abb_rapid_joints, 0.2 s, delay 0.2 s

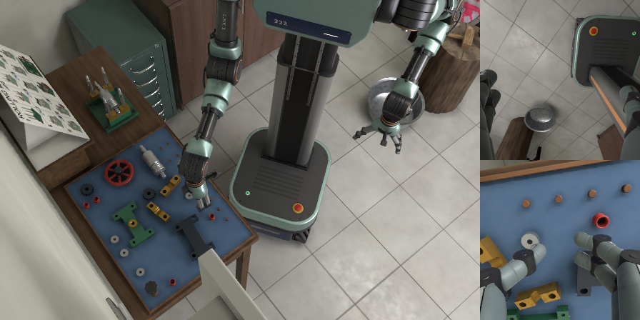R joints 14 -4 69 -4 -83 -49, 484 -206 876, -1 0 -100, 64 77 0, 29, tips 0 -24 145, 12 23 147, -12 22 147. L joints -57 21 118 13 -60 101, 92 311 873, 0 0 -100, 0 -100 0, 126, tips 0 75 145, 12 -74 147, -12 -74 147. Torso joints 932. Base. Camera 1094 95 2446, -44 -12 -89, -30 95 2
T_ROB_R: MoveAbsJ [13.7,-3.8,69.4,-3.7,-83.4,-48.8], vmax, fine, tool0;
T_ROB_R: g_MoveTo 29.2;
T_ROB_R: Set_thumb [0.0,-23.7,145.3];
T_ROB_R: Set_index [11.5,22.8,146.5];
T_ROB_R: Set_middle [-11.5,22.4,146.7];
T_ROB_L: MoveAbsJ [-56.5,21.1,117.6,13.3,-59.9,101.1], vmax, fine, tool0;
T_ROB_L: g_MoveTo 126.1;
T_ROB_L: Set_thumb [0.0,75.1,145.4];
T_ROB_L: Set_index [11.5,-74.1,146.5];
T_ROB_L: Set_middle [-11.5,-74.1,146.5];
Set_torso [932.0];
Set_base [0.0,0.0,0.0];

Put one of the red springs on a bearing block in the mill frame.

T_ROB_R: MoveAbsJ [13.7,-3.8,69.4,-3.6,-83.3,-48.8], vmax, fine, tool0;
T_ROB_R: Set_thumb [0.0,-23.6,146.0];
T_ROB_R: Set_index [11.5,23.4,146.6];
T_ROB_R: Set_middle [-11.5,22.7,146.7];
T_ROB_L: MoveAbsJ [-56.5,21.0,117.6,13.2,-60.1,101.0], vmax, fine, tool0;
Set_base [2.5,5.4,5.4];
